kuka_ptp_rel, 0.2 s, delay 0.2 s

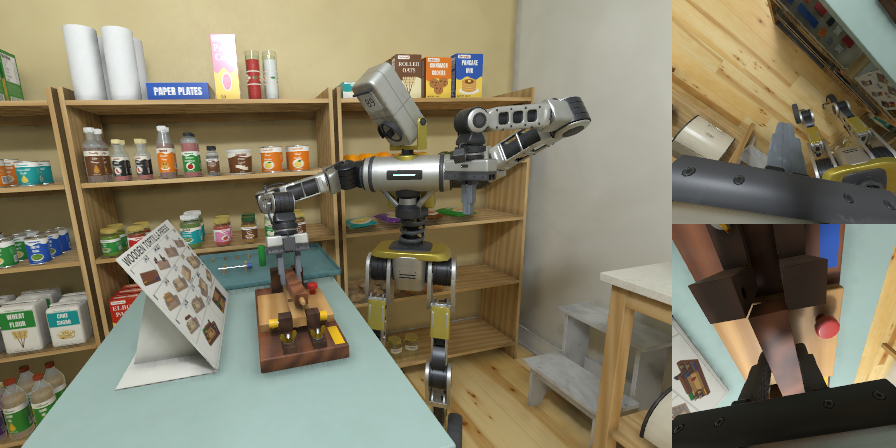R joints 65 54 -66 100 75 -81 4, 494 -243 108, 21 16 -97, -62 79 0, 32. L joints 135 48 -118 113 -60 87 28, 380 200 288, 0 0 -100, -48 -88 0, 0. Torso joints 462. Base. Camera 1285 192 439, -92 -35 -20, -34 94 -4

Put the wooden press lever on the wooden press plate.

R: PTP_REL {A1 -0.59, A2 1.18, A3 0.28, A4 0.92, A5 0.19, A6 0.69, A7 0.09}
R: GRIP(0.4)
L: PTP_REL {A1 -0.05, A2 -0.08, A3 0.00, A4 -0.08, A5 0.01, A6 -0.01, A7 -0.01}
